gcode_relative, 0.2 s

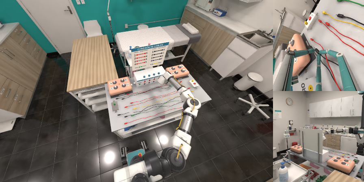R 705 -656 63, 18 -74 -64, -15 63 -76, 15, tips 0 -23 200, 8 5 200, -7 6 201. Base. Camera 150 -29 969, 53 -14 -84, -27 -96 0

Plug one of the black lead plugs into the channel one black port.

G91 G1 X0.0 Y0.0 Z0.0 A0.0 B0.0 C0.0 S0.0
